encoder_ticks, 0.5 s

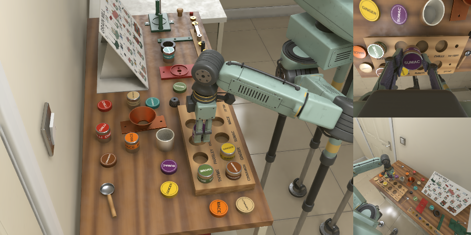R joints -76 110 69 115 -121 -97 -30, 608 72 975, -1 -8 -100, -26 -96 8, 44. Torso joints 589. Base. Camera 999 794 1817, -29 -66 -70, -92 39 1
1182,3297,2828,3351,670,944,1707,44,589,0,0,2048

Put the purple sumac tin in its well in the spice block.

1067,3256,2762,3540,618,977,1629,35,589,0,0,2048
